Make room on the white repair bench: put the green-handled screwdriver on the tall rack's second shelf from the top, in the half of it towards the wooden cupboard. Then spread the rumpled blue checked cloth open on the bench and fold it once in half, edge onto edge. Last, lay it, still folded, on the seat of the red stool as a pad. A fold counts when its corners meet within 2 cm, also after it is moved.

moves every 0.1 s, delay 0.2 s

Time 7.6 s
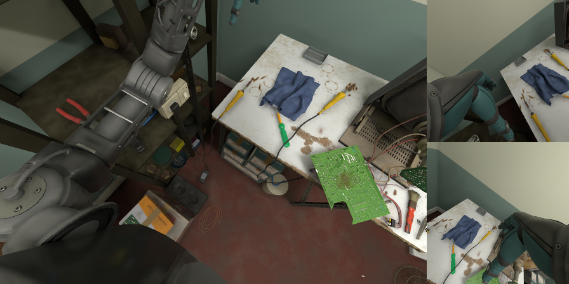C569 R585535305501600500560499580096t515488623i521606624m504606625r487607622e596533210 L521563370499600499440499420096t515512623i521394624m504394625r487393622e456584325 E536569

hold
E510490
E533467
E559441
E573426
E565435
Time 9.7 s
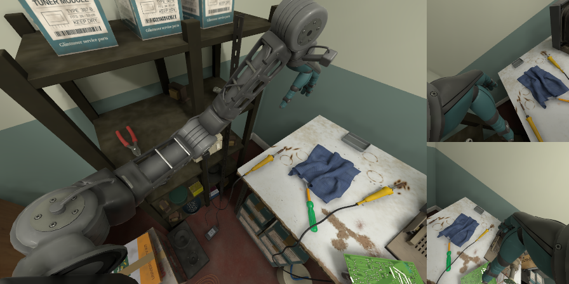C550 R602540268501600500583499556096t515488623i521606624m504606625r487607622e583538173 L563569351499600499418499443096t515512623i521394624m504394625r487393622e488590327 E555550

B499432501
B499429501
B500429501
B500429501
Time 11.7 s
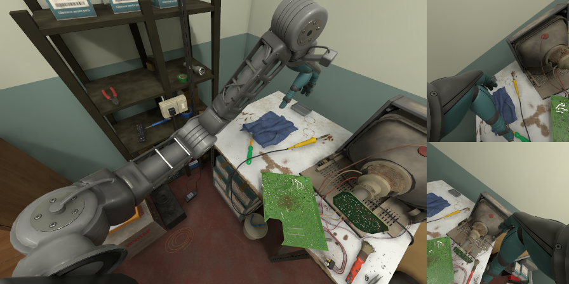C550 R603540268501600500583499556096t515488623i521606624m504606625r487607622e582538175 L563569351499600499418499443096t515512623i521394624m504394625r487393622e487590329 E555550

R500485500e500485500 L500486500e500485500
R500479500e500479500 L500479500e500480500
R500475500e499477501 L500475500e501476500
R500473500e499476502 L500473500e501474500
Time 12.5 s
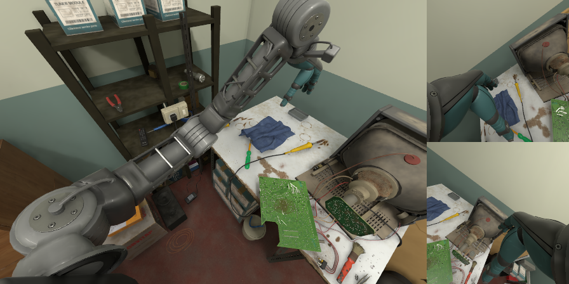C550 R602538268501600500583499556096t515488623i521606624m504606625r487607622e581536176 L563567351499600500418499443096t515512623i521394624m504394625r487393622e487587329 E555550

R500480500e500480500 L500480500e500480500
R500479500e500480500 L500479500e500480500
R500481500e500480500 L500481500e500481500
R500480500e500480500 L500481500e500480500
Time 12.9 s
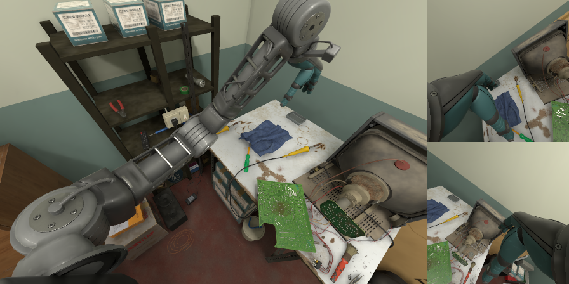C550 R602539268501600500583499556096t515488623i521606624m504606625r487607622e581536176 L563567351499600499418499443096t515512623i521394624m504394625r487393622e487587329 E555550

R500481500e501480500 L500481500e499481500
R500479500e501479500 L500479500e500479500
R500478500e500478500 L500477501e500478500
R500479500e500478500 L500479500e500479500
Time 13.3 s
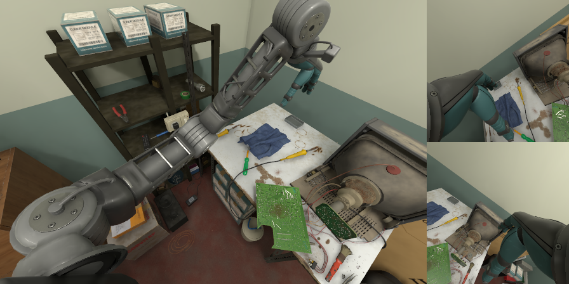C550 R602539268501600500583500556096t515488623i521606624m504606625r487607622e581536176 L563567351499600499418499443096t515512623i521394624m504394625r487393622e487587329 E555550

R500482500e501480499 L500482500e499481500
R500488500e502484498 L500488500e498487500
R500494500
hold
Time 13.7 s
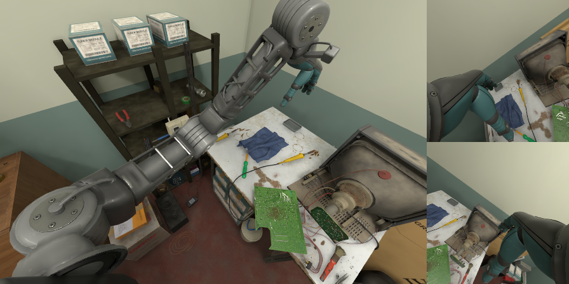C550 R602540268501600500583500556096t515488623i521606624m504606625r487607622e582537175 L563568351499600499418499443096t515512623i521394624m504394625r487393622e487588329 E555550

hold
hold
hold
hold
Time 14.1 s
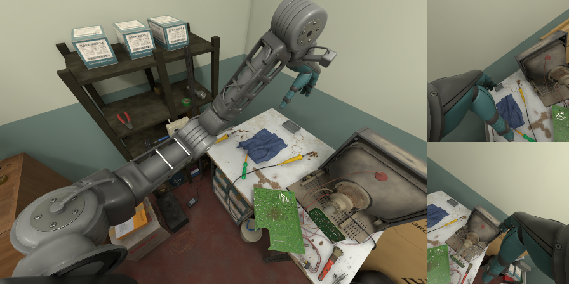C550 R602540268501600500583500556096t515488623i521606624m504606625r487607622e582538175 L563569351499600499418499443096t515512623i521394624m504394625r487393622e487590329 E555550

L500501500
L502506500501502500500
L504513501502505500500
L505522502502508501500e497517496
L506530503503510501500e497523494
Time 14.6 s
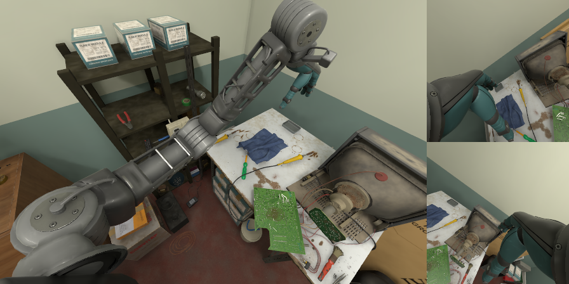C550 R602540268501600500583499556096t515488623i521606624m504606625r487607622e582538175 L563570351499600500417500445096t515512623i521394624m504394625r487393622e486591329 E555550

L507537503504512500500e495529492
L507544503505513500500e491533491
L506549503506514500500e489536489
L504555504507515500500e486539487
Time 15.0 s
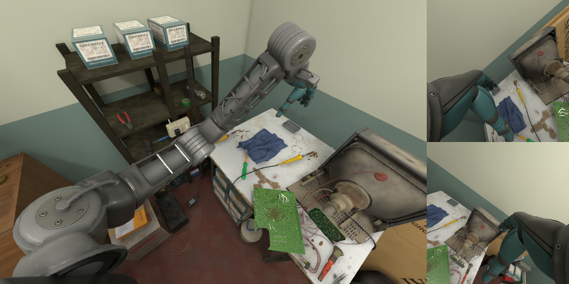C550 R603540268501600500583500556096t515488623i521606624m504606625r487607622e582538175 L566583352499600505409501458096t515512623i521394624m504394625r487393622e484602326 E555550

L501558503508516499500e483541484
L498561503509516499500e479542481
L495562503510516499500e477541479
L491563503510515500500e474540477
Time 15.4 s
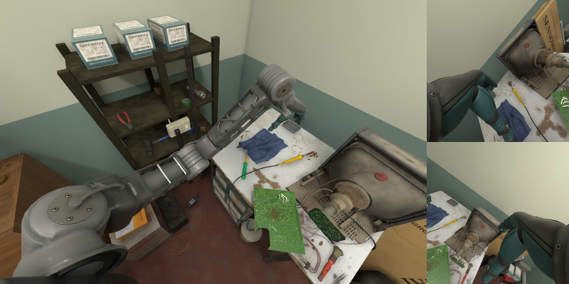C550 R602540268501600500583500556096t515488623i521606624m504606625r487607622e582538175 L567606354502599515402505480096t515512623i521394624m504394625r487393622e477619320 E555550

L487562502511514500500e471538476
L483559502512513499500e469535474
L480556502512512500500e468531473
L478552502512510501500e468526474
